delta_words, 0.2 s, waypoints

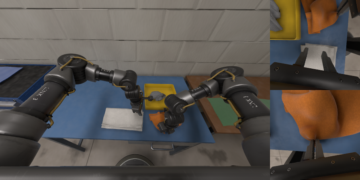R 199 642 206, 0 100 1, 96 0 27, 5. L 43 566 313, 26 97 0, -24 6 -97, 42. Base. Head 0 48. Camera 1515, 0 74 67, 100 0 0

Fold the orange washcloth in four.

R right 4 up 28 near 1 tipnear 1 close 1 L right 18 down 2 near 8 tipnear 1 ccw 3 open 14 B500500500
